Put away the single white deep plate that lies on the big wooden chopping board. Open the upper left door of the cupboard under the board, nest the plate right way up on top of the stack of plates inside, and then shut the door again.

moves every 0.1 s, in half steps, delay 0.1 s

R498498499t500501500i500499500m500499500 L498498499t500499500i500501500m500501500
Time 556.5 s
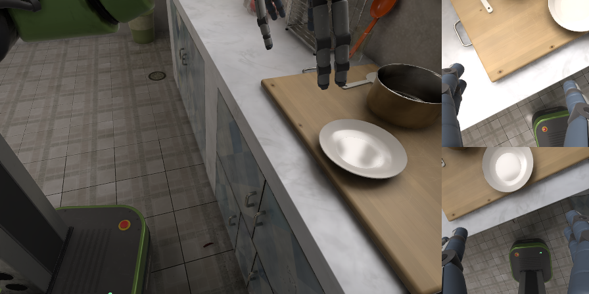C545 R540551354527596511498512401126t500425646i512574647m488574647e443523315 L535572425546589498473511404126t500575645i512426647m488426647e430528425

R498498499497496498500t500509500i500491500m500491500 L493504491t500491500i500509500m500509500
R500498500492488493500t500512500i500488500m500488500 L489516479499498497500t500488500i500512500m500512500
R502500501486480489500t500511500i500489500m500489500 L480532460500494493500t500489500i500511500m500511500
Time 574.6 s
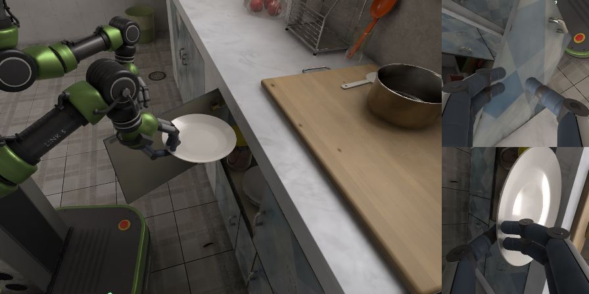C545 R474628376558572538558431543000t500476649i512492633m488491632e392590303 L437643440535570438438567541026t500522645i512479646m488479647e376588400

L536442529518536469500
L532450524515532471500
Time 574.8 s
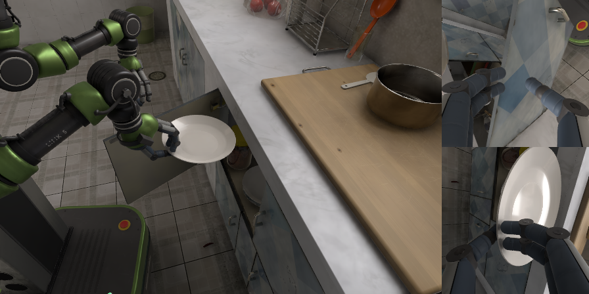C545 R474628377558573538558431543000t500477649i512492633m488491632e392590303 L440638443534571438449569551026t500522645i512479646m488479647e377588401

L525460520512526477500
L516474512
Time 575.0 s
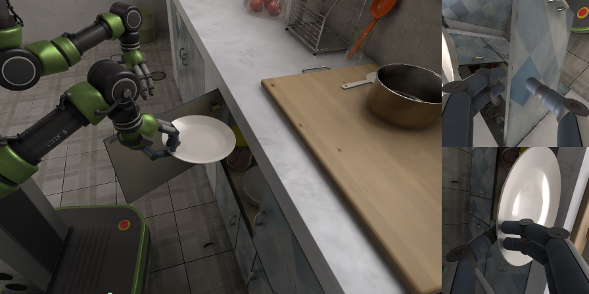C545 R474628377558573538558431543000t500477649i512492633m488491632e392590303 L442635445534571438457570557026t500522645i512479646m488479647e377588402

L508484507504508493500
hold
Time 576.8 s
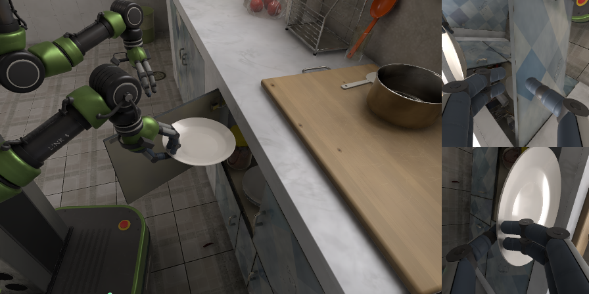C545 R474631377557573538558431543000t500477649i512492633m488491632e392592303 L445635446534571438465571562026t500522645i512479646m488479647e378591403

R498558499e498554499 L498558499e500554500
R498566499e498556499 L498568499e498556499
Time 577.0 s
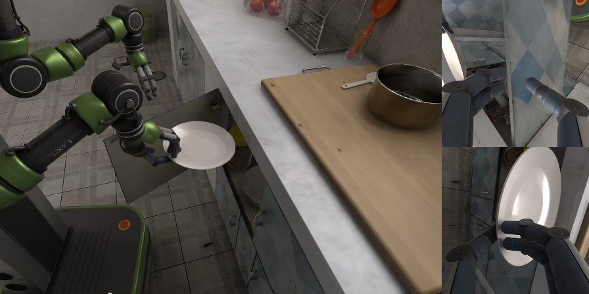C545 R474636377557573538558431543000t500477649i512492633m488491632e392598303 L445641446534571438465571562026t500522645i512479646m488479647e378596403

R498564499e498556499 L498564499e500556500
R498558499e498556499 L498558499e500556500
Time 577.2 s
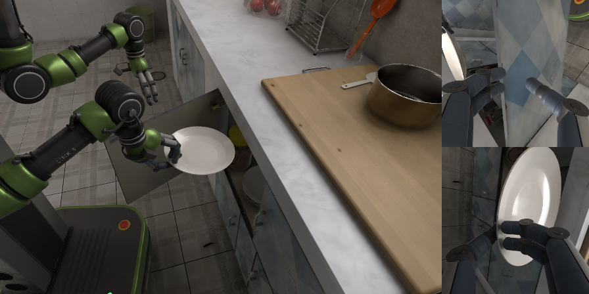C545 R474642377557573538558431543000t500476649i512492633m488491632e392603303 L445646446534571438465571562026t500522645i512479646m488479647e378601403

R497556498e498556499 L498556499e500556500
R497552498e500556500 L498554499e500556500
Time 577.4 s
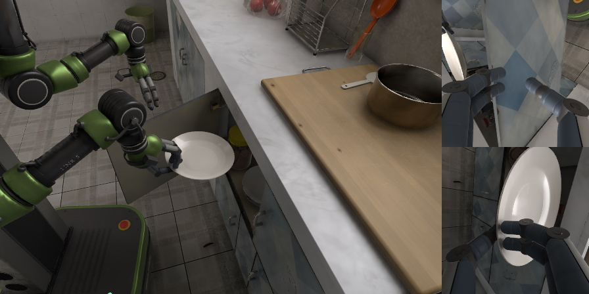C545 R474645377557573538558431543000t500477649i512492633m488491632e392605303 L445650446534571438465571562026t500522645i512479646m488479647e378603403

R497554498e500556500 L498556499e500556500
R498550499e500556500 L498554499e500556500
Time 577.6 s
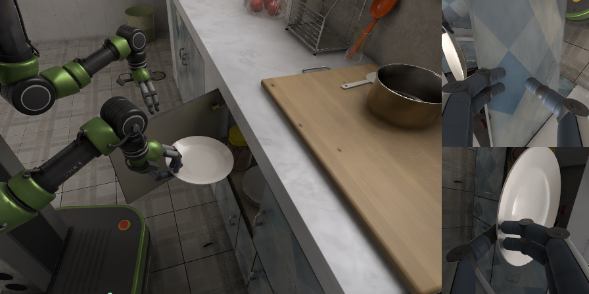C545 R474651377557573538558431543000t500477649i512492633m488491632e392611303 L445655446534571438465571562026t500522645i512479646m488479647e378610402

R498554499e500556500 L500556500e500556500
R498552499e500556500 L500554500e500556500
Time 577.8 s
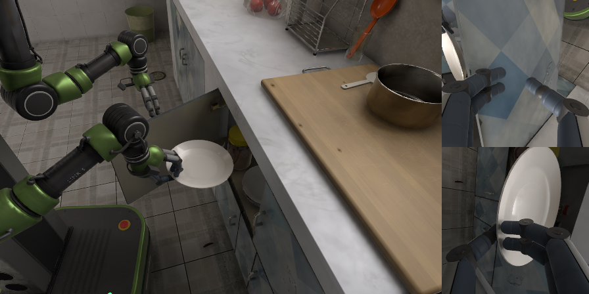C545 R474655377557573538558431543000t500477649i512492633m488491632e392616303 L445660446534571438465571562026t500522645i512479646m488479647e378614402

R498556499e500556500 L498556499e500556500
R498554499e500556500 L498554499e500556500
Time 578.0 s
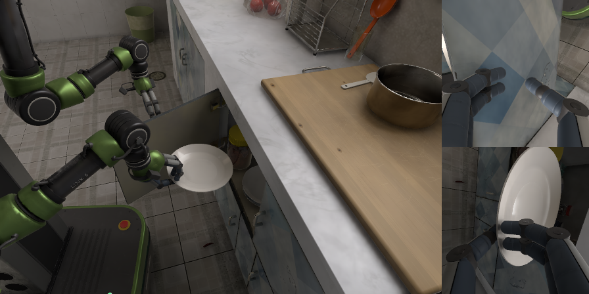C545 R474660377557573538558431543000t500477649i512492633m488491632e392620303 L445664446534571438465571562026t500522645i512479646m488479647e378619403

R498552499e500556500 L498554499e500556500
R498554499e500556500 L498554499e500556500
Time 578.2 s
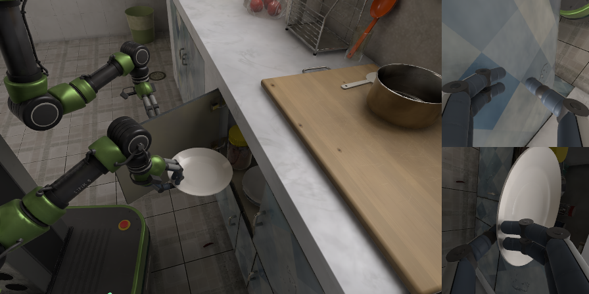C545 R474664377557573538558431543000t500476649i512492633m488491632e392625303 L445669446534571438465571562026t500522645i512479646m488479647e378623402

R498552499e500556500 L498554499e500556500
R498552499e500556500 L498552499e500556500
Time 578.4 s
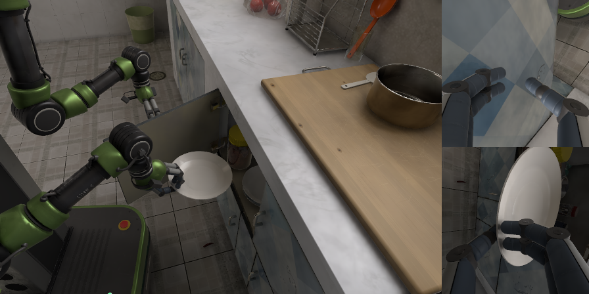C545 R474669377557573538558431543000t500477649i512492633m488491632e392629303 L445673446534571438465571562026t500522645i512479646m488479647e378628402

R498554499e500556500 L498554499e500556500
R498554499e500556500 L498556499e500556500
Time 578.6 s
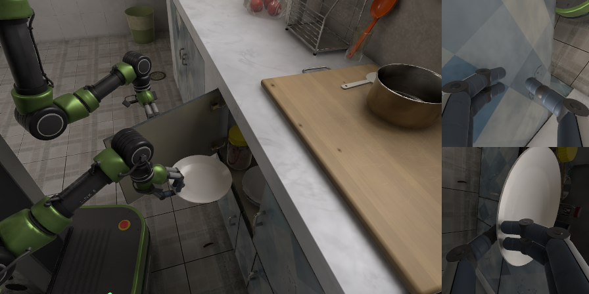C545 R474672377557573538558431543000t500477649i512492633m488491632e392631303 L445676446534571438465571562026t500522645i512479646m488479647e378630402

R498552499e500556500 L498554499e500556500
R498552499e500556500 L500554500e500556500
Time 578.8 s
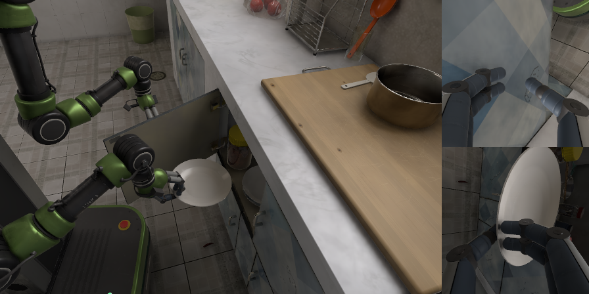C545 R474678377557573538558431543000t500477649i512492633m488491632e392638303 L445682446534571438465571562026t500522645i512479646m488479647e378637402

R498554499e500556500 L500554500e500556500
R498554499e500556500 L500554500e500556500
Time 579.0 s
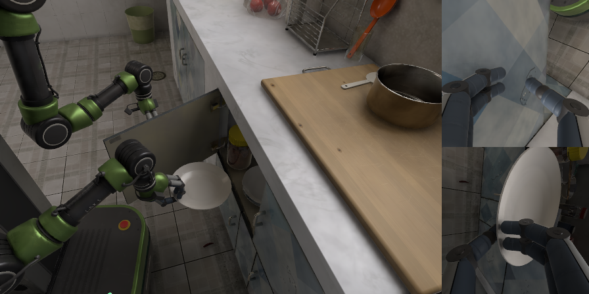C545 R474681377557573538558431543000t500477649i512492633m488491632e392640303 L445685446534571438465571562026t500522645i512479646m488479647e378639402

R498554499e500556500 L498554499e500556500
R498554499e500556500 L498556499e500556500
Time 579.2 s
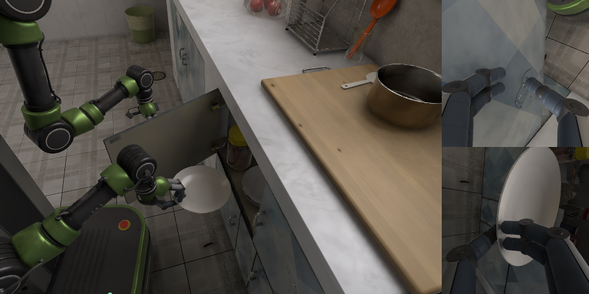C545 R474685377557573538558431543000t500477649i512492633m488491632e392645303 L445690446534571438465571562026t500522645i512479646m488479647e378643403

R498552499e500556500 L498554499e500556500
R498554499e500556500 L498556499e500556500
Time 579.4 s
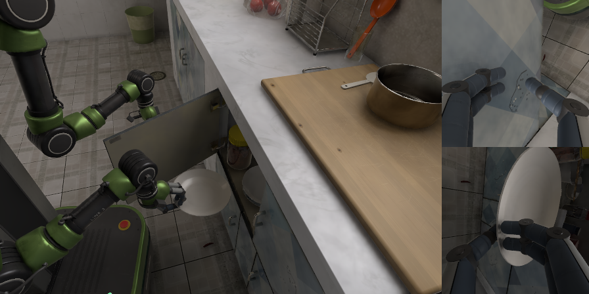C545 R474691377557573538558431543000t500477649i512492633m488491632e392651303 L445695446534571438465571562026t500522645i512479646m488479647e378650403

R498550499e500556500 L498552499e500556500
R498544499e502556501 L498546499e500556500
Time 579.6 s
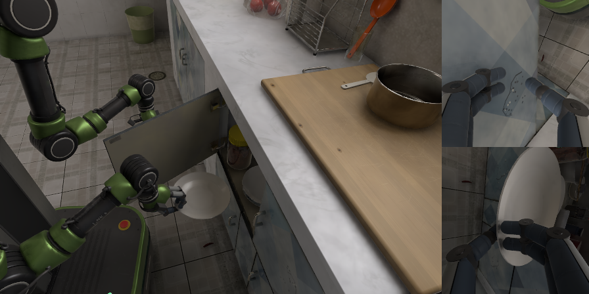C545 R474695377557573538558431543000t500477649i512492633m488491632e392656303 L445700446534571438465571562026t500522645i512479646m488479647e378654403

R498534499e502550501 L498536499e502550501
R498524499e502536501 L500524500e502536501
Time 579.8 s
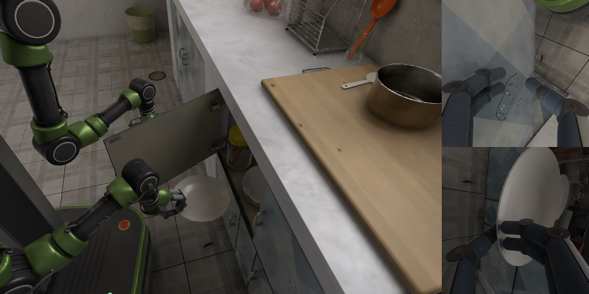C545 R474698377557573538558431543000t500477649i512492633m488491632e392658303 L445702446534571438465571562026t500522645i512479646m488479647e378657402

hold
hold
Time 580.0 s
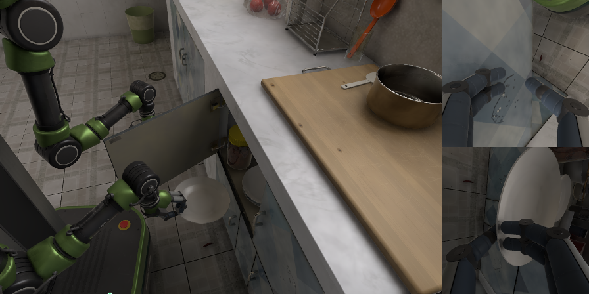C545 R474700377557573538558431543000t500477649i512492633m488491632e392662303 L445704446534571438465571562026t500522645i512479646m488479647e378660403

L498502499
hold
hold
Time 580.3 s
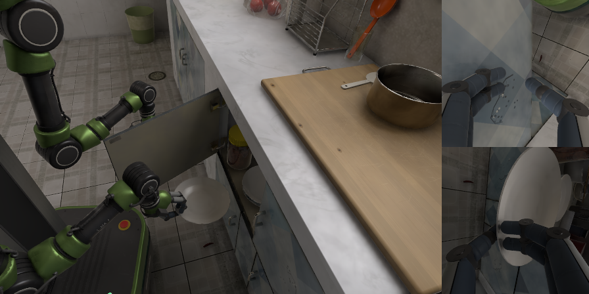C545 R474700377557573538558431543000t500477649i512492633m488491632e392663303 L445705446534571438465571562026t500522645i512479646m488479647e378661403

R522498513
R549498531
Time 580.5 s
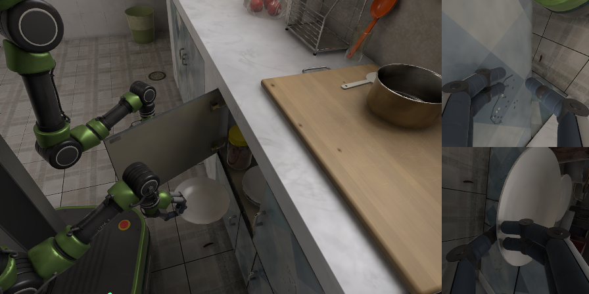C545 R474700377557573538558431543000t500477649i512492633m488491632e392663303 L445705446534571438465571562026t500522645i512479646m488479647e378661403

R583498552498500499500
R606500565
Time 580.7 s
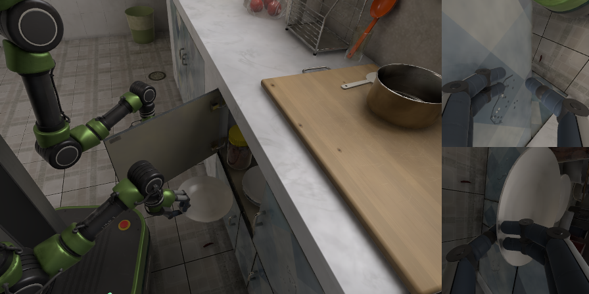C545 R480700380557573538558431543000t500477649i512492633m488491632e397663308 L445705446534571438465571562026t500522645i512479646m488479647e378661403

R621498574
R626498577
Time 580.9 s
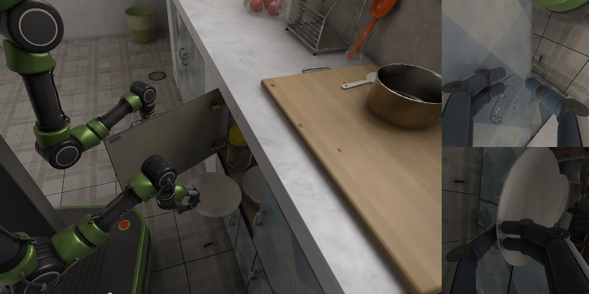C545 R487701385557573537558432544000t500476649i512492633m488491632e401662312 L445705446534571438465571562026t500522645i512479646m488479647e378661403

R626498575
R624500569
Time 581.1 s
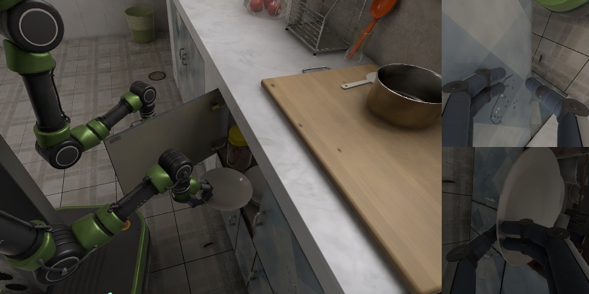C545 R497701391557573537558432544000t500476649i512492633m488491632e410661319 L445705446534571438465571562026t500522645i512479646m488479647e378661403

R620502560
R617506551502500497500
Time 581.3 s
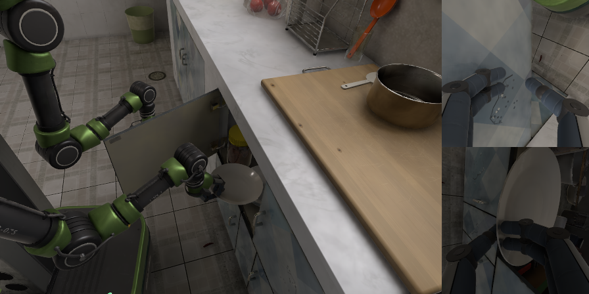C545 R507701397557573537558432544000t500476649i512492633m488491632e418657326 L445705446534571438465571562026t500522645i512479646m488479647e378661403

R613508541
R606510533503500495500
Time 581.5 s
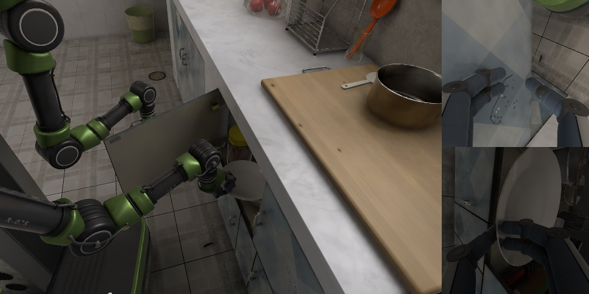C545 R519702402558573537558431544000t500476649i512492633m488491632e430651334 L445705446534571438465571562026t500522645i512479646m488479647e378661403

R595510528503500495500
R580510522
